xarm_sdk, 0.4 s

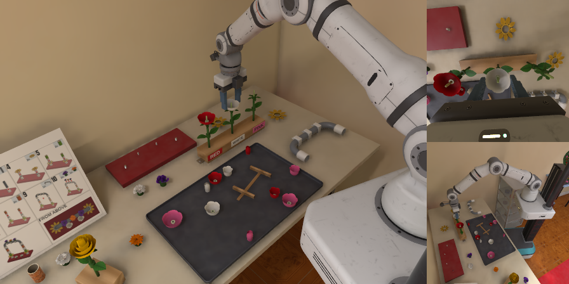R 734 113 898, 1 0 -100, 34 -94 0, 54. Base. Camera -202 500 1553, 73 -24 -63, -36 -93 -6
arm.set_servo_cartesian([734.1, 113.4, 897.9, 179.9, -0.6, 20.0])
arm.set_gripper_position(415)
base.move(0.0, 0.0, 0.0)

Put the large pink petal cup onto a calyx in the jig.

arm.set_servo_cartesian([734.5, 113.3, 897.5, 179.9, -0.6, 20.0])
arm.set_gripper_position(515)
base.move(-0.1, 0.0, 0.0)
